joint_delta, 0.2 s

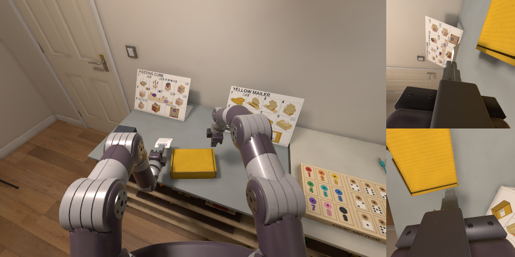R joints -7 50 13 64 2 45 -85, 605 -113 144, 13 5 -99, 99 0 14, 0. L joints -1 40 48 90 -6 -78 -89, 586 155 144, 98 -12 -17, -17 1 -98, 0. Torso joints 739. Base. Camera 26 0 819, 72 -1 -69, -1 -100 0

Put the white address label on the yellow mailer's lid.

R500499500501500499499501 L392494517511618471497502 B500500500
